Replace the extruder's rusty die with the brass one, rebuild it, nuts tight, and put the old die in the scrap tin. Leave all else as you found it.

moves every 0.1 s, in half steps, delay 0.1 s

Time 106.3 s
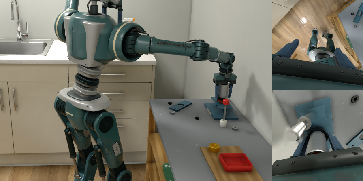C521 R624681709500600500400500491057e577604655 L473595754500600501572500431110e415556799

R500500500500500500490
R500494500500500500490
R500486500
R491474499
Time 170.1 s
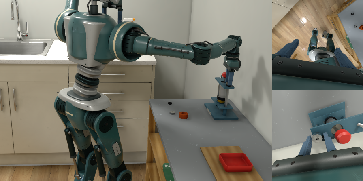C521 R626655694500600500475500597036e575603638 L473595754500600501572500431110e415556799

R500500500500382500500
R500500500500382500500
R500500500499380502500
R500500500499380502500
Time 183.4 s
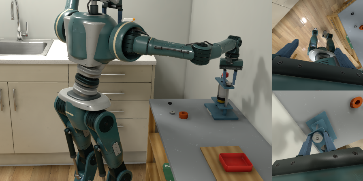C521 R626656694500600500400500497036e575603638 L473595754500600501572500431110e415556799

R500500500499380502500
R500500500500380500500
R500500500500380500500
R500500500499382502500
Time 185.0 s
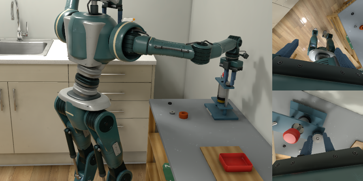C521 R626656694500600500553500415029e575602638 L473595754500600501572500431110e415556799

R499500502501614498500
R499500502501618498500
R499500502501618498500e502496501
R500500500501618498500
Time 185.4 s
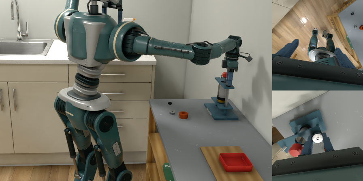C521 R626656694500600500472500404029e575603638 L473595754500600501572500431110e415556799

R500500500501620498500
R499500502501620498500
R499500502501618498500
R499500502501618498500
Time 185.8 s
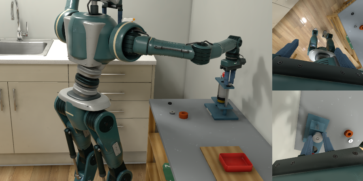C521 R626656694500600499408499462029e575603638 L473595754500600501572500431110e415556799

R499500502502618497500
R499500502502618497500
R500500500501620498500e501494498
R500500500501620498500
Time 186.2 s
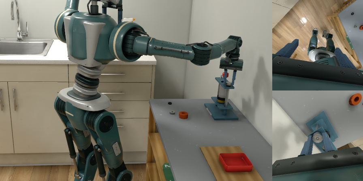C521 R626656694500600500412500548029e575603638 L473595754500600501572501431110e415556799

R499500502499618497500
R499500502499618497500
R499500502499618497500
R500500500500618500500
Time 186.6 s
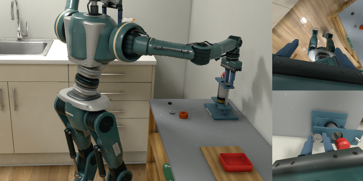C521 R626656694500600500482500598029e575603638 L473595754500600501572501431110e415556799

R500500500500618500500
R500500500500620500500
R499500502501620498500
R499500502501618498500
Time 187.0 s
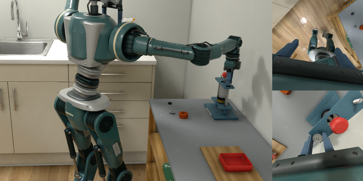C521 R626656694500600500565500576029e575604638 L473595754500600501572500431110e415556799

R500500500501618498500
R500500500501618498500
R500500500501620498500e502498501
R500500500501612498500
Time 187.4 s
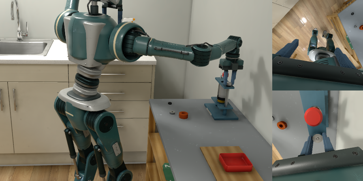C521 R626656694500600500600500498029e575604638 L473595754500600501572501431110e415556799

R500500500501570498500
hold
hold
hold
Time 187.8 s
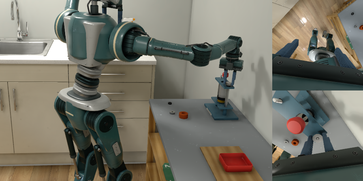C521 R626656694500600500590501457029e575604638 L473595754500600501572500431110e415556799

R500500500498456499510
R500500500498410499507
R500500500500394500500
R500500500500394500500
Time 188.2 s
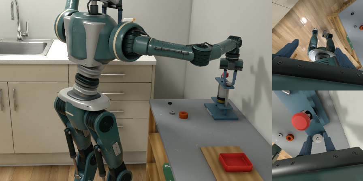C521 R626656694500600500600500498036e575604638 L473595754500600501572500431110e415556799

R500500500500394500500
R500500500500392500500
R500500500500392500500
R500500500500394500500
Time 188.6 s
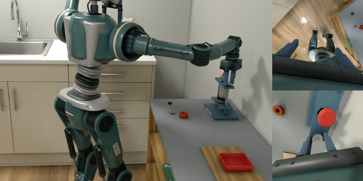C521 R626656694500600500571500571036e575604638 L473595754500600501572500431110e415556799

R500500500499394502500
R500500500499392502500e500492500
R502500501500392500500
R500498500500394500500
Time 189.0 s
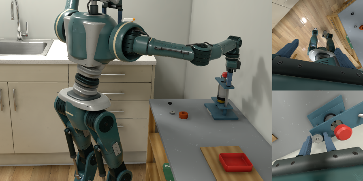C521 R626656694500600500498500600036e575603638 L473595754500600501572500431110e415556799

R500500500500394500500
R500500500500392500500
R500500500499392502500
R500500500499392502500
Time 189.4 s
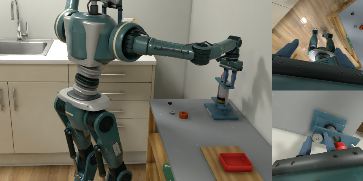C521 R626656694500600500427500568036e575603638 L473595754500600501572500431110e415556799

R500500500500394500500
R500500500500400500500
R500500500500438500500
R500500500500478500500
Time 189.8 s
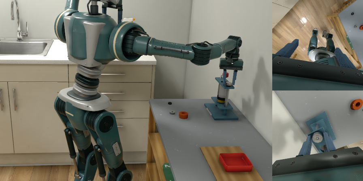C521 R626656694500600500400500501036e575603638 L473595754500600501572500431110e415556799

hold
hold
R500500500500506500464
R500500500500520500500
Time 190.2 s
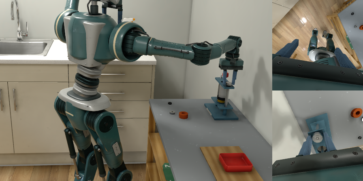C521 R626656694500600500400500497035e575603638 L473595754500600501572500431110e415556799

R500500500500558500500
R500500500500596500500
R500500500500616500500e501498503
R500500500500620500500
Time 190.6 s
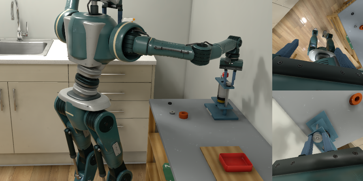C521 R626656694500600500412500547027e575603638 L473595754500600501572500431110e415556799

R500500500501620498500
R500500500501620498500
R500500500501620498500
R499500502501620498500
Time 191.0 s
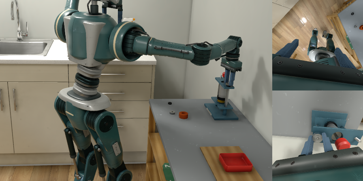C521 R626656694500600500482500598027e575604638 L473595754500600501572500431110e415556799

R499500502501620498500
R499500502500620500500e500496500
R499500502500620500500
R499500502500614500500
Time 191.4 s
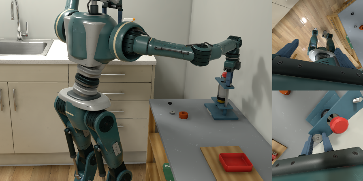C521 R626656694500600500566500575027e575604638 L473595754500600501572500431110e415556799

R499500502501588498500
R499500502501560498500
R500500500500534500500
hold
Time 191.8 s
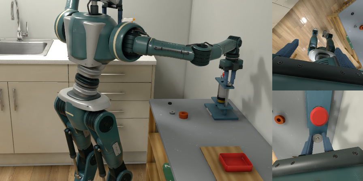C521 R626656694500600500596500529027e575604638 L473595754500600501572500431110e415556799

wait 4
R501502498
hold
hold
hold
R501502498500504500515
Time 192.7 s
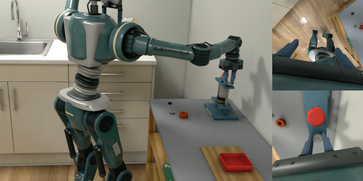C521 R626656694500600500596500527027e575604638 L473595754500600501572500431110e415556799

hold
hold
hold
R499492502
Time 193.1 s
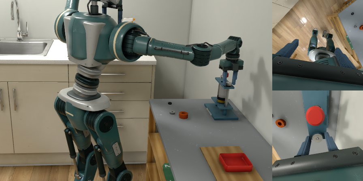C521 R626656694500600500597500525042e575604638 L473595754500600501572500431110e415556799

R499480502
R497460501500496500500
R493438503500486500500
R477430514500478500500
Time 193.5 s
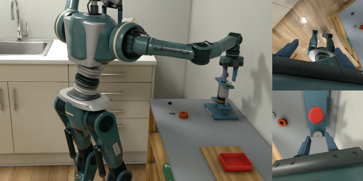C521 R625648694500600500596500530042e575602638 L473595754500600501572500431110e415556799

R455440529500474500500
R433468541500470500500
R419502549499466502500
R414532551499464502500
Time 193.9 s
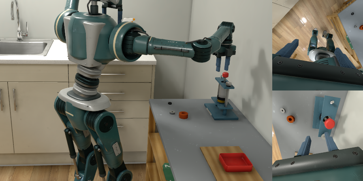C521 R612641702500600500586500550042e575600638 L473595754500600501572500431110e415556799

R416550550500462500500e501510505
R420560548500460500500e501514510
R423564547501458503500
R424568545501458503500
